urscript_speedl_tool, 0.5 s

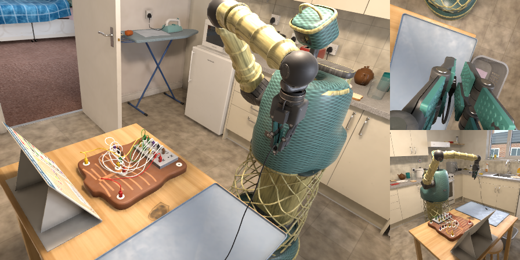R 305 415 680, 12 98 13, 73 0 -68, 11. Base. Camera 846, 6 51 86, 99 -12 0

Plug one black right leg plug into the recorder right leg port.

speedl(in_tool([-0.061, -0.002, -0.085, 0.00, -0.23, 0.00]), a=5)
rq_move(255)
set_base([0.000, 0.000, 0.000])
